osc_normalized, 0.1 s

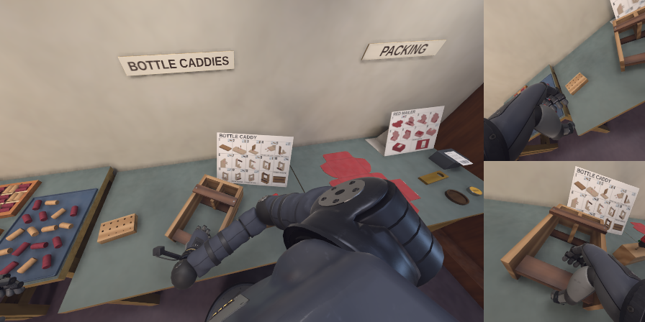R 408 -37 85, 36 13 -93, 47 -88 6, 67, tips 15 6 124, 21 88 125, 4 88 125, -13 88 121, -27 91 109. L 470 359 313, 0 0 -100, -88 48 0, 38, tips 15 -20 125, 21 -74 125, 4 -73 125, -13 -74 121, -28 -76 109. Base. Head -40 47. Camera 111 -51 813, 52 -44 -73, -64 -76 0

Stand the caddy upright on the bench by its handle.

[0.008, 0.001, -0.037, 0.000, 0.000, 0.000, -0.40, 0.000, 0.000, 0.000, 0.000, 0.000, 0.000, 0.000, 0.000, 0.000, 0.000, 0.000, 0.000, 0.000, 0.000, 0.000, 0.000, 0.000, 0.000, 0.000, 0.000, 0.000, 0.21, 0.000, 0.000, 0.000, 0.000, 0.000, 0.000, 0.000, 0.000, 0.000, 0.000, 0.000, 0.000, 0.000, 0.000, 0.000, 0.000, 0.000, 0.000, 0.000, 0.000]
